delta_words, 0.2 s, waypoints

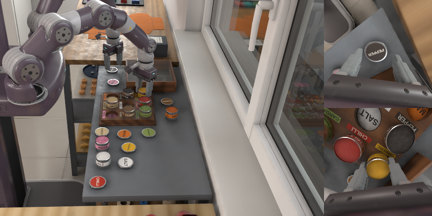R -28 840 1398, -1 100 0, -77 -1 64, 48. L -190 858 1667, 0 100 0, 64 0 77, 70. Base. Camera 893, 3 55 83, 100 -6 0

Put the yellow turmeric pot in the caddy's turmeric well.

R down 6 tipaway 0 close 10 L right 0 B500500500
